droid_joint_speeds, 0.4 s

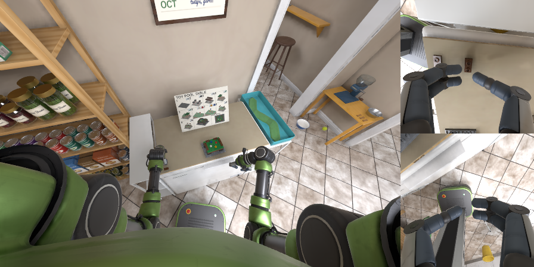R joints 8 -9 109 41 -103 90, 401 -198 118, 0 0 -100, 0 -100 0, 15, tips 0 -17 129, 12 16 131, -12 16 131. L joints 12 -14 101 -10 -48 -164, 427 308 45, 0 0 -100, 92 40 0, 17, tips 0 17 129, 12 -17 131, -12 -16 131. Torso joints 804. Base. Camera 101 9 947, 54 7 -84, 13 -99 0

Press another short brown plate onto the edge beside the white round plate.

[0.00, 0.00, 0.00, 0.00, 0.00, 0.00, 0.88, 0.000, 0.000, 0.000, 0.000, 0.000, 0.000, 0.000, 0.000, 0.000, 0.00, 0.01, -0.03, -0.02, 0.02, 0.03, 0.87, 0.000, 0.000, 0.000, 0.000, 0.000, 0.000, 0.000, 0.000, 0.000, 0.000, 0.000, 0.000, 0.000]
